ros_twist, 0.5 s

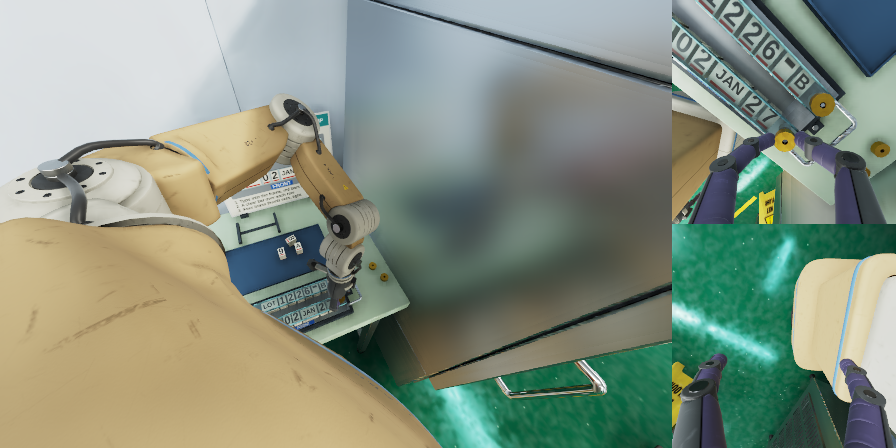R -3 -304 597, 0 0 -100, 0 100 0, 126, tips 0 -74 146, 0 74 147. L 251 210 913, 0 0 -100, 94 35 0, 20, tips 0 19 146, 0 -17 146. Base. Head 43 50. Camera 69 53 1520, 46 44 -77, 68 -73 0

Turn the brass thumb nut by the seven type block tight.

right_twist: {linear: {x: 0.000, y: 0.000, z: 0.000}, angular: {x: 0.00, y: 0.00, z: 0.00}}
right_gripper: {position: 0.126}
right_thumb: {thumb_x: 0.000, thumb_y: 0.000, thumb_z: 0.000}
right_index: {index_x: 0.000, index_y: 0.000, index_z: 0.000}
left_twist: {linear: {x: 0.000, y: 0.000, z: 0.000}, angular: {x: 0.00, y: 0.00, z: -2.22}}
left_gripper: {position: 0.005}
left_thumb: {thumb_x: 0.000, thumb_y: 0.000, thumb_z: 0.000}
left_index: {index_x: 0.000, index_y: 0.000, index_z: 0.000}
cmd_vel: {linear: {x: 0.000, y: 0.000}, angular: {z: 0.000}}
head: {pan: 0.00, tilt: 0.00}
